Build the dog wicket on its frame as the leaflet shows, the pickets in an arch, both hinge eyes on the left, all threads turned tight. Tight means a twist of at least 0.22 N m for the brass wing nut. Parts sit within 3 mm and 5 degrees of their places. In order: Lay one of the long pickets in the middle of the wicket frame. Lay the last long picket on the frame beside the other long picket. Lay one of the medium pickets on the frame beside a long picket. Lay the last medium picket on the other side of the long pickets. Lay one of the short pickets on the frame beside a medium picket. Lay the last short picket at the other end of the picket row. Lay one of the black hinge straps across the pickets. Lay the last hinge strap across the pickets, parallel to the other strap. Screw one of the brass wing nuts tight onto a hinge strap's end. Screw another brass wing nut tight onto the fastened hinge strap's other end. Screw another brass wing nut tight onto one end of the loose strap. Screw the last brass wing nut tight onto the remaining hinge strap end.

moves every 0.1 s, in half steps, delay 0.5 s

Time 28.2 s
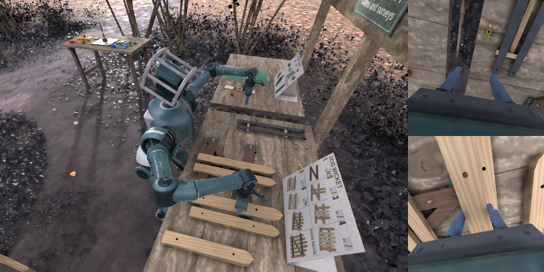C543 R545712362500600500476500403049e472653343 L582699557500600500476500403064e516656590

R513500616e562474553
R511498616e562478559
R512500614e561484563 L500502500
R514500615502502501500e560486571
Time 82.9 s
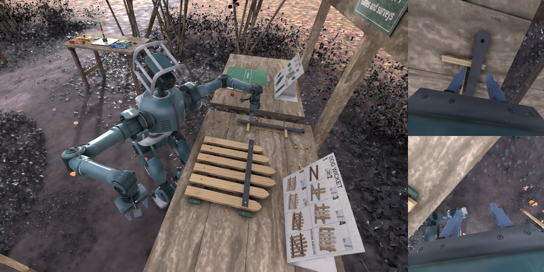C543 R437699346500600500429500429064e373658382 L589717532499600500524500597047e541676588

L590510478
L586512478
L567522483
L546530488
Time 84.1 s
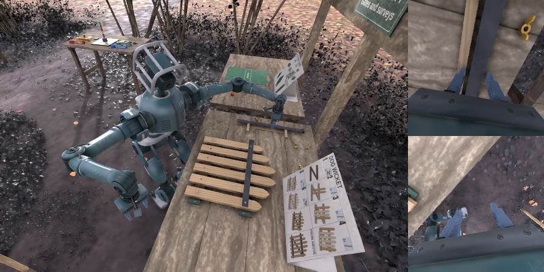C543 R437699346500600500429500429064e373658382 L628728524500600501524499597047e561664555

L500500500500500500467
hold
hold
hold
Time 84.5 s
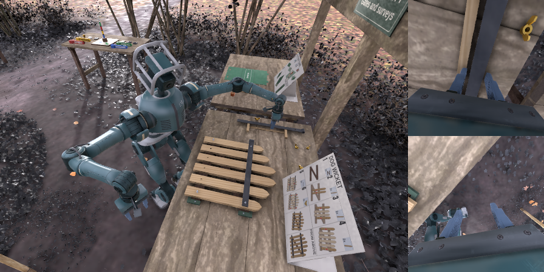C543 R437699346500600500429500429064e373658382 L627728524500600501523499597037e561665556

hold
L500474500e496482501
L499448497e493474502
L486422487498494499500
L466414476500486500500
L438438458500476500500
L416474442500470500500
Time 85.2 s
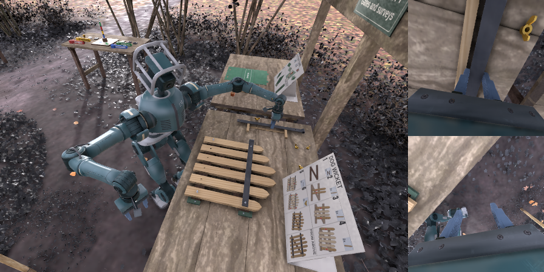C543 R437699346500600500429500429064e373658382 L628728524500600501523499597030e561665556

L406496434500466500500
L403498431499466502500
L403496431499466502500e496492505
L403498431499464502500e499488496
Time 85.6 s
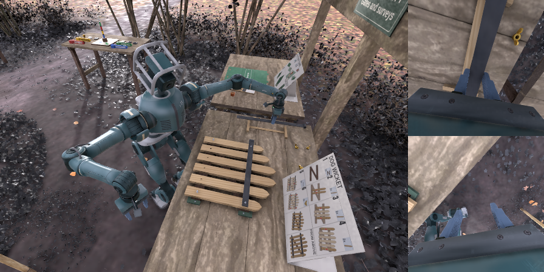C543 R437699346500600500429500429064e373658382 L624714521500600501518500598030e559659558

L403498431499464502500e502486488
L403498431499466502500e505484479
L404498429499466502500e508480471
L404498429499464502500e509476461
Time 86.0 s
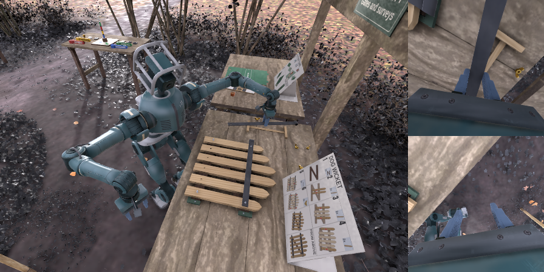C543 R437699346500600500429500429064e374658382 L605711507500600501492499600030e556659564

L403498431499464502500e509474455
L403498431497466501500e508472446
L402498429497466501500e507468437
L402498429499464502500e504466425
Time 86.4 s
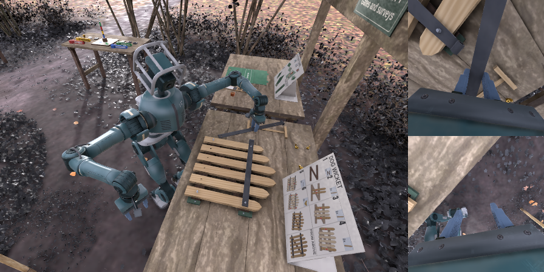C543 R437699346499600500429500429064e374658382 L585711493500600501465499594030e557656562

L402498429499464502500e501466418
L404498429499466502500e494466411
L403498431499466502500e487466407
L401498430499464502500
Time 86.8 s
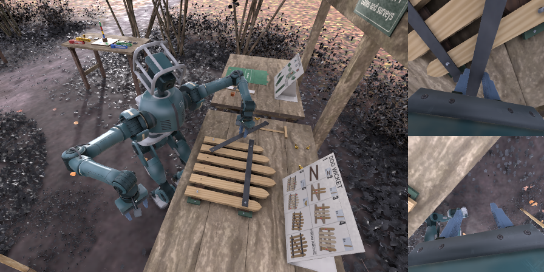C543 R437699346500600500429500429064e373658382 L564711478500600500441500581030e559650552

L402498429498464499500
L402500429498466499500
L407504432499468502500e461478404
L417510440499472504500e459486414
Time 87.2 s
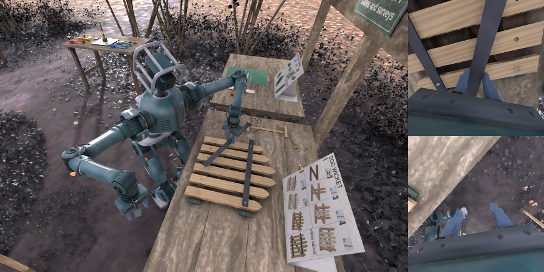C543 R437699346500600500429500429064e373658382 L544711463500600500421500561030e558642535

L448524461497482501500
L478536484
L497526497
L501508498499500502500
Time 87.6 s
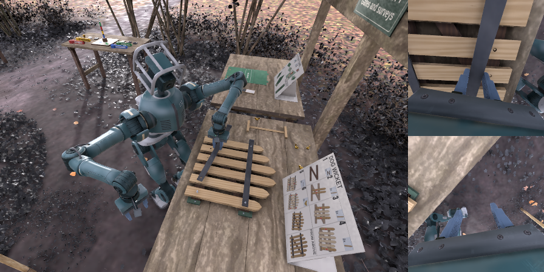C543 R437699346500600500429500429064e373658382 L523711449501600500407501537030e553636514

hold
hold
hold
L498498499
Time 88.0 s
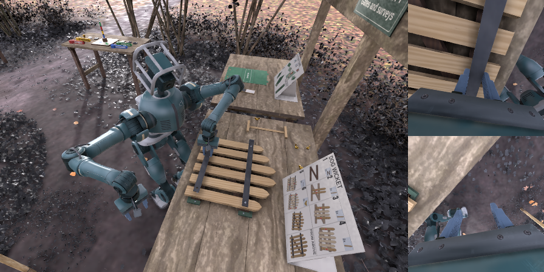C543 R437699346500600500429500429064e373658382 L512716441501600500403501524030e547635501

L501500498502498501500
L501504498
L500508500500500500500
L500508500
L500508500
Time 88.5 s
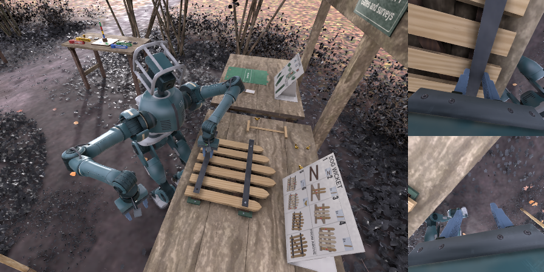C543 R437699346500600500429500429064e373658382 L512718440500600500403500524030e548636501

L500508500
L500508500
L500506500
L500506500
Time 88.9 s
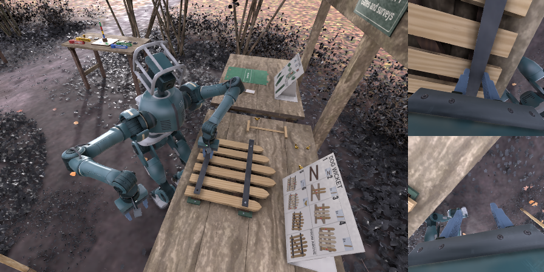C543 R437699346500600500429500429064e373658382 L512719440500600500403500523030e548637500

hold
hold
L500498500
hold
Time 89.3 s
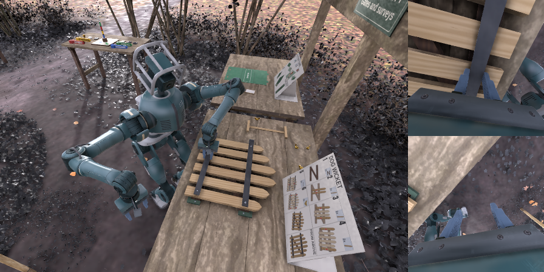C543 R437699346500600500429500429064e373658382 L512721440500600500403500523030e548638499

hold
hold
hold
hold
L500500500500500500514
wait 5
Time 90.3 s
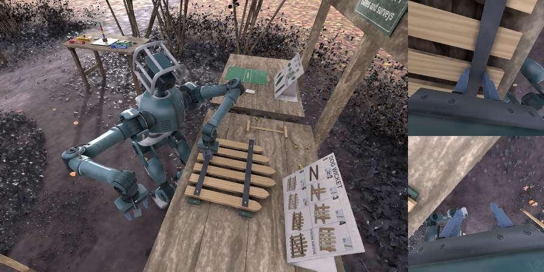C543 R437699346500600500429500429064e373658382 L512722440500600500403500523030e548638499

L499474502
L502446505500498500500
L518430521500490500500
L538432543500478500492
L560458567500466500500
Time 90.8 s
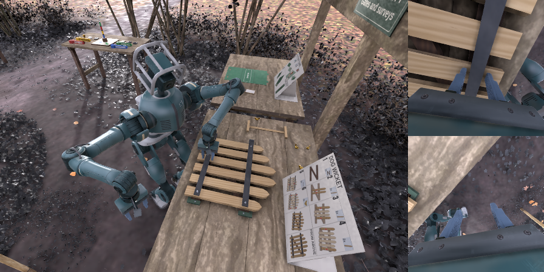C543 R437699346500600500429500429064e373658382 L512722440500600500403500523044e548638499

L573486584500458500500e525494608
L579500590502454501500e522504615
L580500593502454501500e518514616
L580500593500454500500e511524618
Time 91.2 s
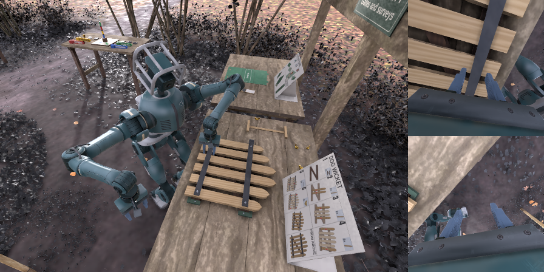C543 R437699346500600500429500429064e373658382 L514711443500600500402500518044e548635504

L580502593501454498500e509544617
L580502593503452499500e506564612
L583500592502452501500e501578608
L583500592501454498500
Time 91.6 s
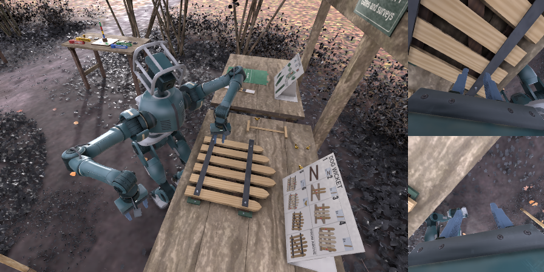C543 R437699346500600500429500429064e373658382 L530707461499600500401499487036e553633527

L583502592501454498500
L583500592503452499500
L584500594503452499500
L584502594503454499500
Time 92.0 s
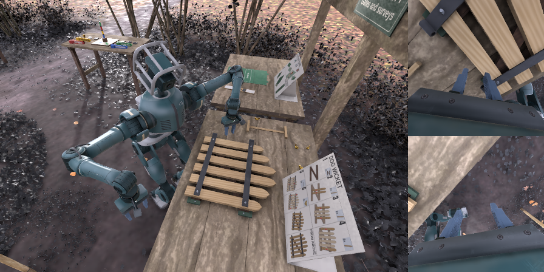C543 R437699346500600500429500429064e373658382 L547707481499600499412499453036e556642552

L583500592502454501500
L584500590501454498500
L585500592501452498500
L584500594503452499500
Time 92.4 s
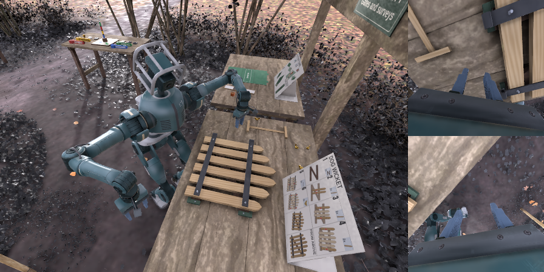C543 R437699346500600500429500429064e373658382 L564707501499600499433499426036e552658573

L583500592503454499500
L581502591503454499500
L577510585503458499500
L557534562503470499500
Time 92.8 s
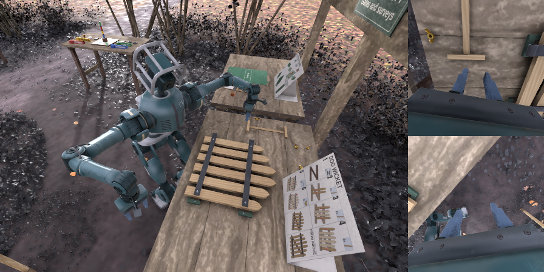C543 R437699346500600500429500429064e373658382 L582708520499600499462499408036e546669583

L533556534501482498500
L514562513
L505554504
L502532501
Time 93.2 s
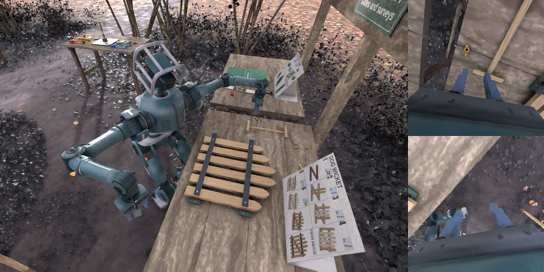C543 R437699346500600500429500429064e373658382 L599709540499600499496499400036e543673586

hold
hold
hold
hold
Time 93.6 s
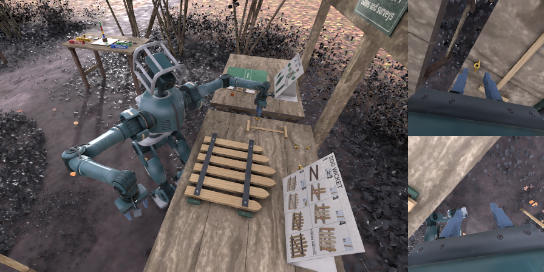C543 R437699346500600500429500429064e373658382 L605720547499600500507500400036e543674587

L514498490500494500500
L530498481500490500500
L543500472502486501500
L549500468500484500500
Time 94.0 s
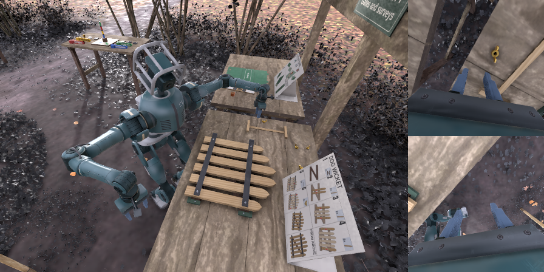C543 R437699346500600500429500429064e373658382 L605723547500600500507500400036e542675587

L541500472500486500500
L530500481500490500500
L517500489501494498500
L506498496
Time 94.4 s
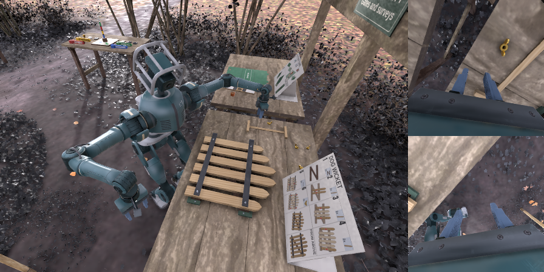C543 R437699346500600500429500429064e373658382 L609722544500600500512500401036e545672584

hold
hold
L518500491
L534500480
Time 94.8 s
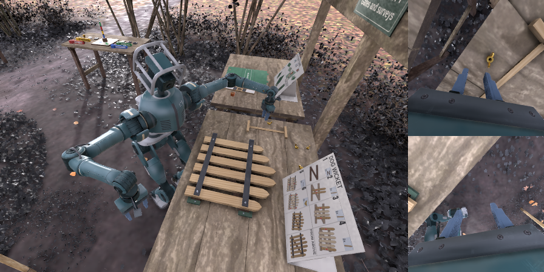C543 R437699346500600500429500429064e373658382 L617722539499600500521500402036e551666575

L539502477
L534500480
L521500488
hold
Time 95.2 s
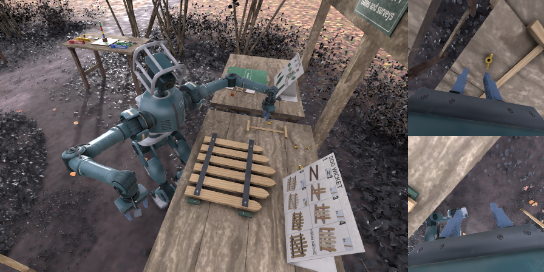C543 R437699346500600500429500429064e373658382 L618722539500600500522500402036e552666575

L500500500
hold
L500504500
L499522502499502502500
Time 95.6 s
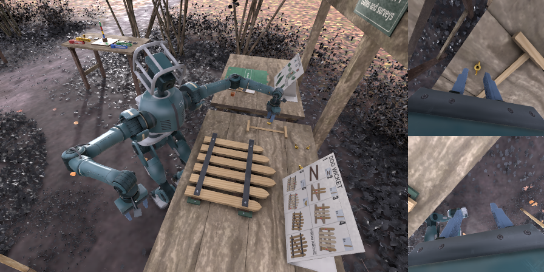C543 R437699346500600500429500429064e373658382 L625722534500600501522501402036e557663565

L501540503
L502542501
L500534500
L500518500
L500506500
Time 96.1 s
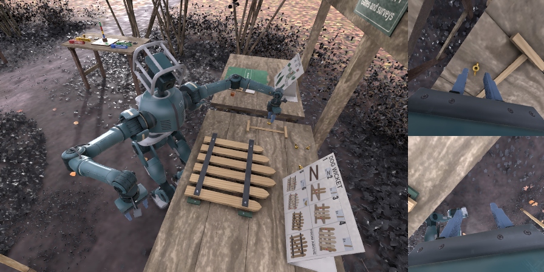C543 R437699346500600500429500429064e373658382 L626722534500600501522501402036e557663564

hold
L500500500500500500464
hold
hold
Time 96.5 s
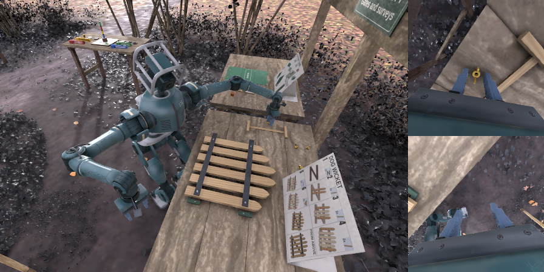C543 R437699346500600500429500429064e373658382 L626730534499600500521501402036e558666563

hold
hold
hold
hold
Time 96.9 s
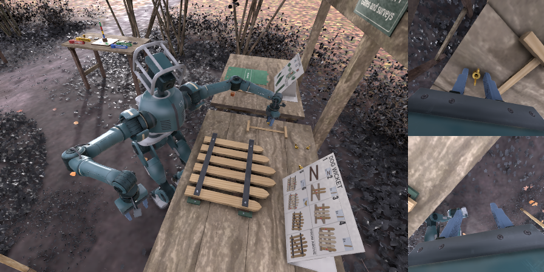C543 R437699346500600500429500429064e373658382 L626731534499600500521501402031e558666563

hold
L500474500
L500446500
L498416499
L494402494
L475416462
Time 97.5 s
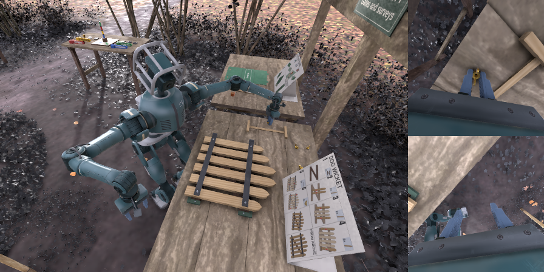C543 R437699346500600500429500429064e373658382 L626731535499600500521501402016e558666563

L454446431
L441474412e496482501
L435492406
L432500403
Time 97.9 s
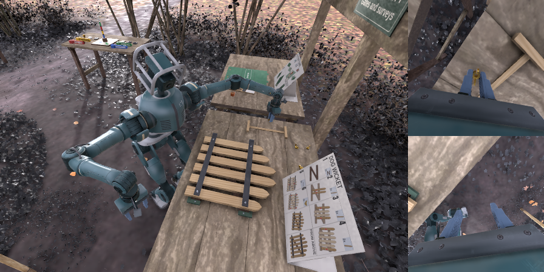C543 R437699346500600500429500429064e373658382 L626721535499600500521500402016e557663564

L432500401
L432500401
L432500401
L434500403e512480453
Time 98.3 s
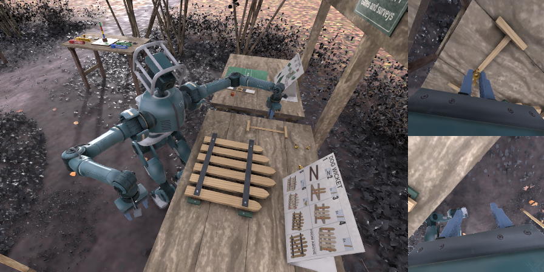C543 R437699346500600500429500429064e373658382 L617708522500600501521501402016e556659564

L434500402e509476448
L434500403e509478442
L433502405e507478437
L444514417e505486441
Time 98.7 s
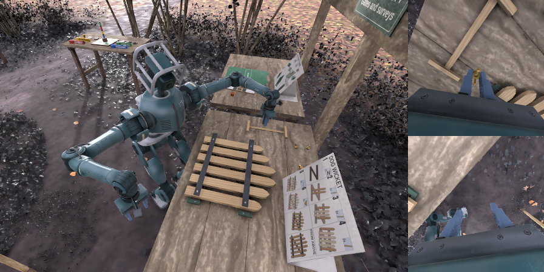C543 R437699346500600500429500429064e373658382 L603707500500600500521501402016e558657560

L457530435
L476542464
L491544489
L500528500
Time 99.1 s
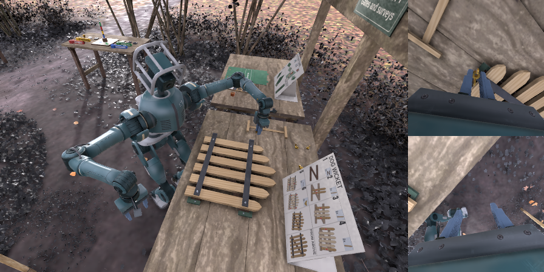C543 R437699346500600500429500429064e373658382 L588708479500600500521501402016e560652548

hold
L500500500
hold
hold
